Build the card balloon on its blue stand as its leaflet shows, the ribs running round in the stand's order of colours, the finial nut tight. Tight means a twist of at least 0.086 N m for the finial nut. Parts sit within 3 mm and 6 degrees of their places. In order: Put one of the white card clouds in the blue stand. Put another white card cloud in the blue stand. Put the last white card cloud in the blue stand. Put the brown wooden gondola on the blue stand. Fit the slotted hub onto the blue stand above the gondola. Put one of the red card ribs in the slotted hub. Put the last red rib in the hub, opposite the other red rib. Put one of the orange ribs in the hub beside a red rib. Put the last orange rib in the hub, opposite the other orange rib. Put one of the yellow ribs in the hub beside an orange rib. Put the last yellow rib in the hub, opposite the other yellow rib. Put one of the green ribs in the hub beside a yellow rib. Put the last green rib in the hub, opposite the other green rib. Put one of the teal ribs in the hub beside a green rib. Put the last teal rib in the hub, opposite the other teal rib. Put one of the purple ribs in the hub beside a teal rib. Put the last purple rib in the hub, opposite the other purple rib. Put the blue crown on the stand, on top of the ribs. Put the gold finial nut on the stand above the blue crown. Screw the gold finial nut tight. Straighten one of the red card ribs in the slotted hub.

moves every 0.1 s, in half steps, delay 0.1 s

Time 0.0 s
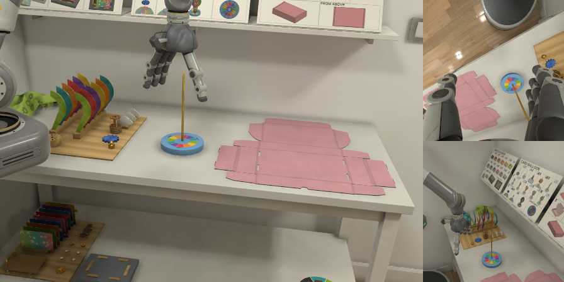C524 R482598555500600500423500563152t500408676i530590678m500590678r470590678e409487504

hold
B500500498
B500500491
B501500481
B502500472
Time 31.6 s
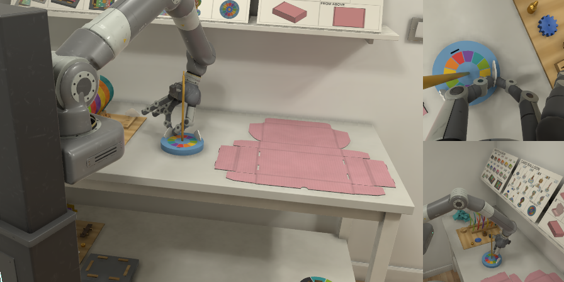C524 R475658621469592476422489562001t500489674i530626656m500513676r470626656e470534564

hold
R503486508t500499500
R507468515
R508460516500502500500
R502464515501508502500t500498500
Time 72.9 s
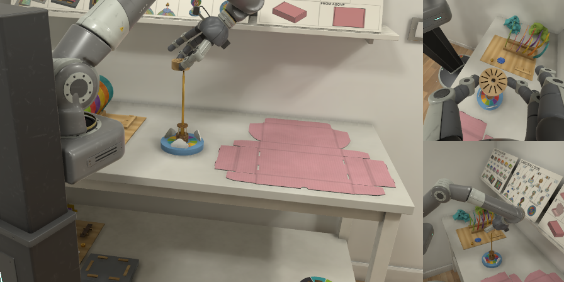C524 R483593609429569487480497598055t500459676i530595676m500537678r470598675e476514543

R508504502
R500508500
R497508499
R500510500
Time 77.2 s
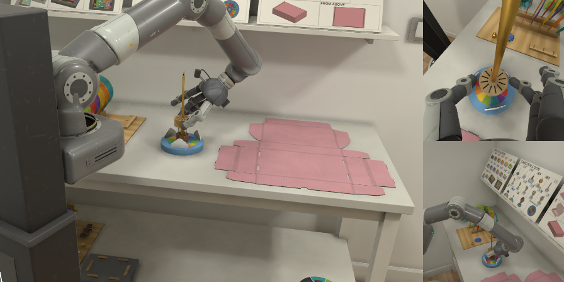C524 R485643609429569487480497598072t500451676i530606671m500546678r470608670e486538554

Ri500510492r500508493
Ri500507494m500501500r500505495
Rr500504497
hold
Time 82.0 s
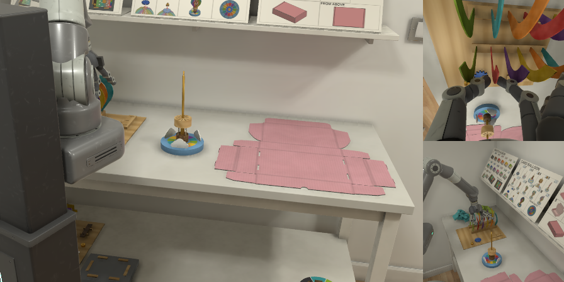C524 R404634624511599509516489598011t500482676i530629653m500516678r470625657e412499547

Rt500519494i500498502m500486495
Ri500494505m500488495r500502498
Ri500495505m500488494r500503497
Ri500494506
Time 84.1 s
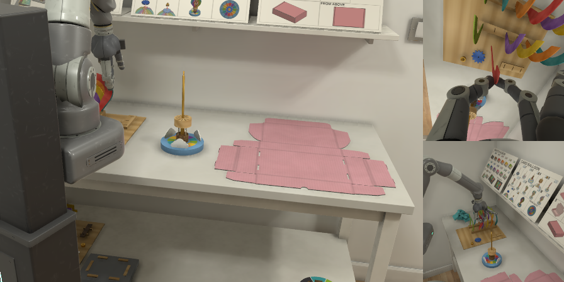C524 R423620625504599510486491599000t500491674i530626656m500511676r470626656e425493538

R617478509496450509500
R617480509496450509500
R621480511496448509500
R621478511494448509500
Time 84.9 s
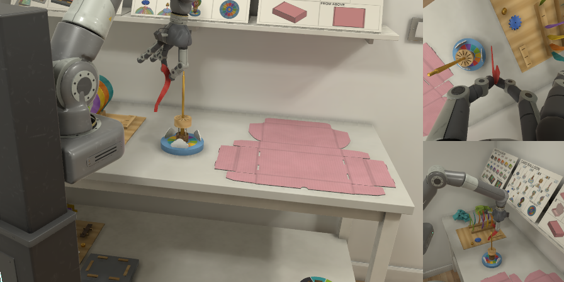C524 R474610630486599498422490561000t500491674i530626655m500511676r470626656e456503544

R558496506494474502500
R541500505496480500500
R531504500497486499500
R519508497497490499500
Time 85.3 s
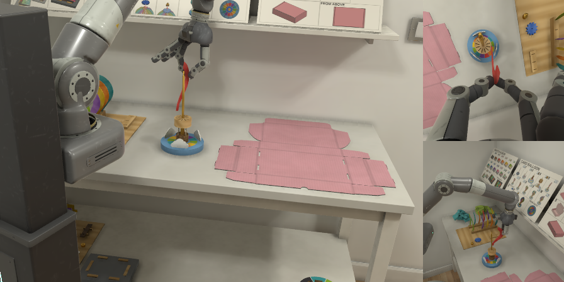C524 R488609631484598492411489544000t500491674i530626655m500511676r470626656e464511549

R508510497
R501510497
hold
hold
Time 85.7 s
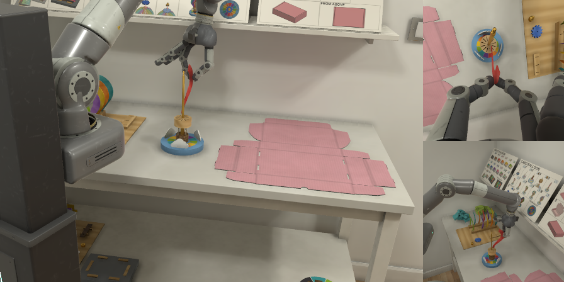C524 R491611630485598490409490540000t500491674i530626655m500511676r470626656e466513550

hold
R500500500
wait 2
R503500498500504500500
R506502498500506500500
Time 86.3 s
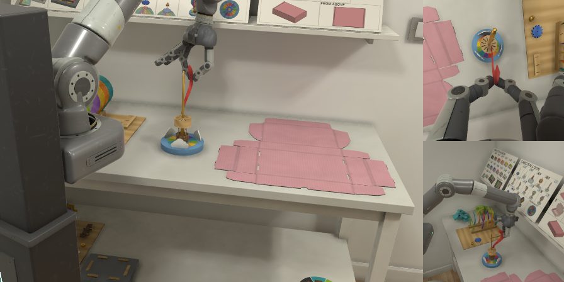C524 R491611630485598490409490540000t500491674i530626655m500511676r470626656e465513550

R506506498500504500500
R502510499
R500510500
R499506503
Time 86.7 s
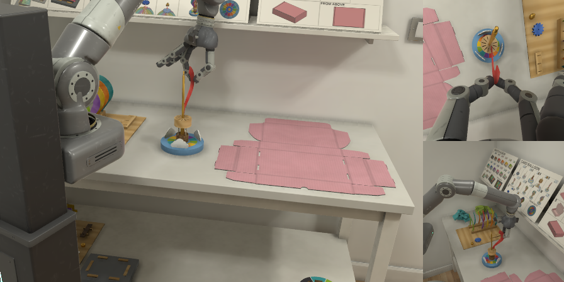C524 R492612630485598490410490543000t500491674i530626655m500511676r470626656e466513550

R500502504
R503502505502500499500
R503500505
R503500505502500499500
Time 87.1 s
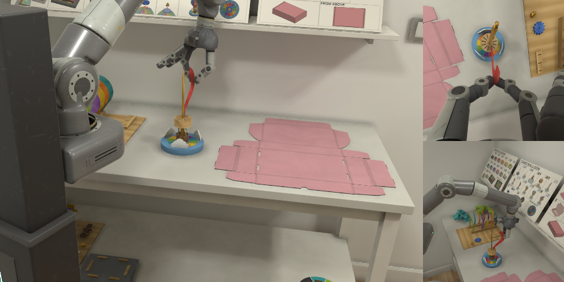C524 R492613631485598491410490543000t500491674i530626655m500511676r470626656e466514550

R502500506
R499500506503498498500
R489498502508484497500
R477494498512468497500
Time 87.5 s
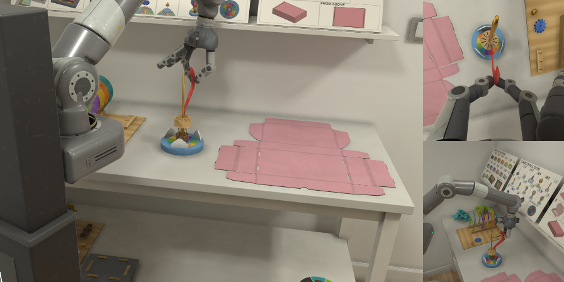C524 R492613632486599493409490540000t500491674i530626655m500511676r470626656e466514551

R472492494514460496500
R473492491516462495500
R483492480523476495500
R491490468528492496500
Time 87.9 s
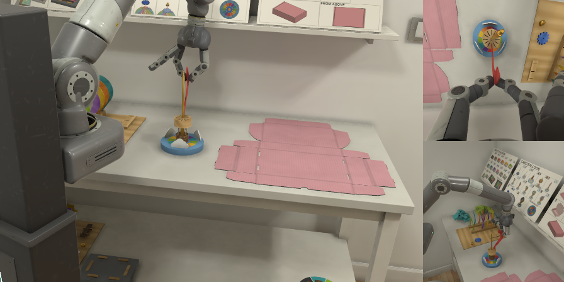C524 R487612631491600501401491513000t500491674i530626655m500511676r470626656e464508544

R498492466525500498500
R499498477516502499500
R499502491507500500500
R499502498503500501500
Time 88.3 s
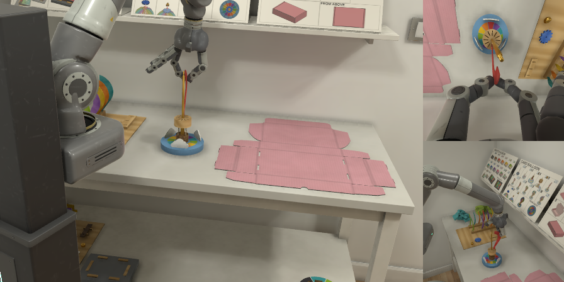C524 R486611625492598516401491510000t500491674i530626655m500511676r470626656e461498532

hold
hold
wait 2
R502502499501498502500
R502504499502494503500
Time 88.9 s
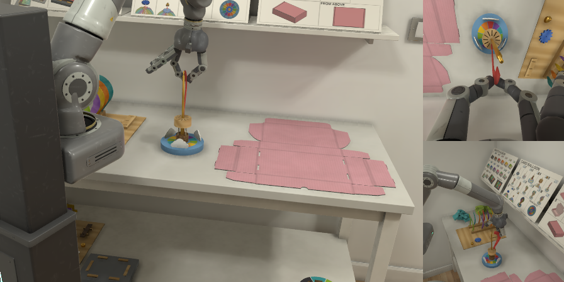C524 R486611625492598517401490510000t500491674i530626655m500511676r470626656e461498531

R502508499502494503500
R502510499502496503500
R500512500501498502500
R500512500
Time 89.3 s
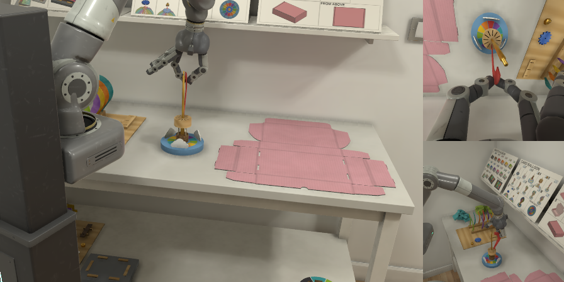C524 R486612625489598518401488506000t500491674i530626655m500511676r470626656e463499531

R500510500
R500506500500502500500
hold
hold
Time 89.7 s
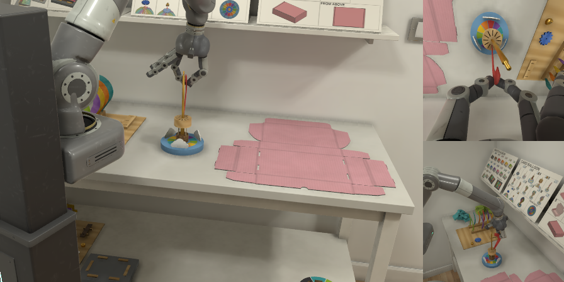C524 R486615625489598518401488506000t500491674i530626655m500511676r470626656e464499531

Rt500507497i500501499m500490496r500501499
Rt500503499m500497499
Rt500499500i500501500m500501500r500501500
Rm500500499
Rm500499500
Rt500501500i500500501r500501500
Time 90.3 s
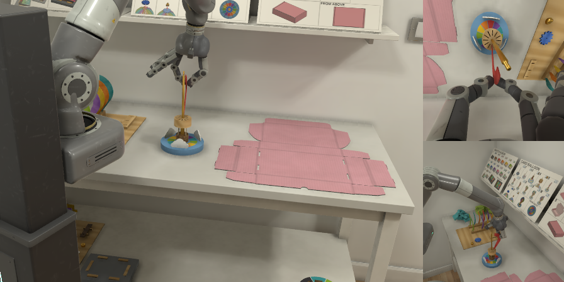C524 R486615625489598518401488507000t500489675i530626655m500513676r470626656e464499531

Ri500498502m500498500
R501500502t500502499i500499501r500499501
R502492518i500500499m500498499r500499501
R501482535i500503497
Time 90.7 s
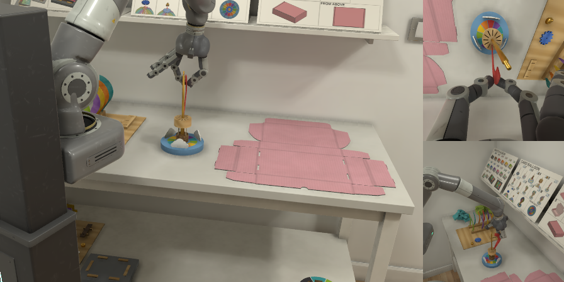C524 R486614625489598518401488507000t500490675i530623658m500512677r470625657e464499531

R492478540500504500500m500497499
R481480533500510500500
R457488525497520499500t500497500i500503497m500499500
R435496520496530500500t500495501i500502498m500500501r500499500
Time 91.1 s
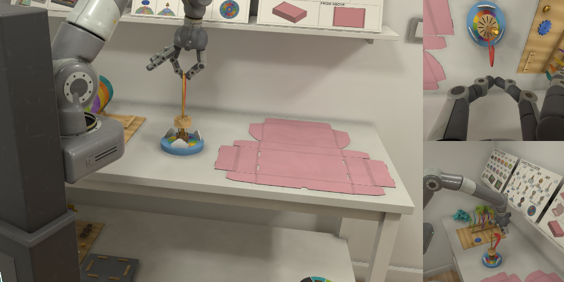C524 R484610633490598518402487513000t500490674i530623658m500511676r470626656e463501535

R408502520494542499500m500501501
R391504519493550500500m500502501
R378504520494556502500t500498501i500503497m500502501r500504496
R374508518494558502500r500505496
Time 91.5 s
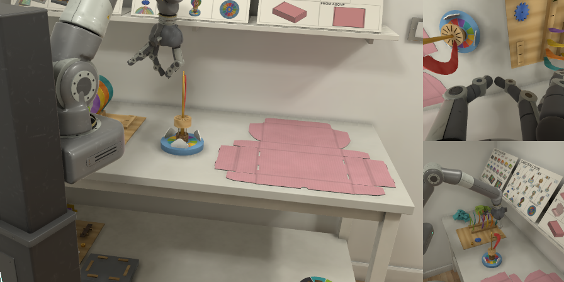C524 R462611637495599516412488545003t500486675i530622659m500512677r470620661e452498539

R374508518492558503500
R372508519493558504500
R372510519496558505500r500501499
R374510518496558505500
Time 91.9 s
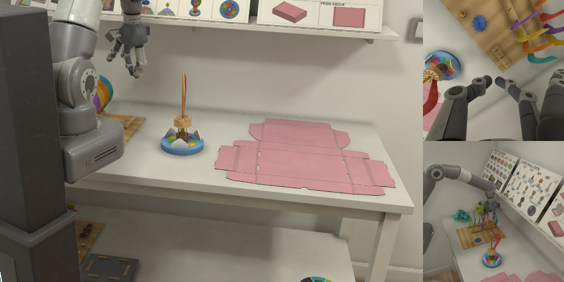C524 R434613642499599512441490580005t500485676i530622659m500513678r470625657e437498545

R374512518494558506500t500499500
R377514518495558508500
R386518518497554507500
R400522513499548506500
